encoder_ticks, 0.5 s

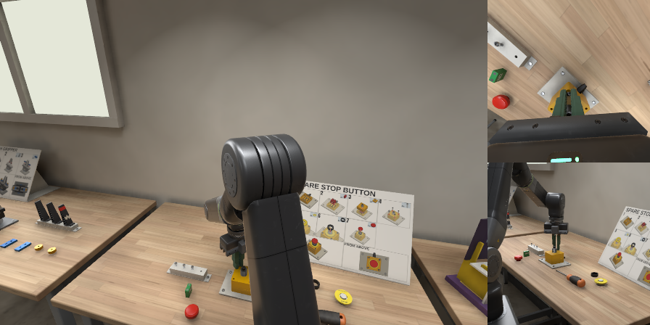R joints -47 35 86 0 59 166, 443 313 67, 0 1 -100, 87 -49 0, 8. Torso joints 416. Base. Camera -85 42 639, 85 40 -34, 43 -90 0
1517,2442,3028,2050,2716,3938,8,416,0,0,2048

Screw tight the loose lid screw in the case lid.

1516,2442,3028,2049,2718,3947,23,416,0,0,2048
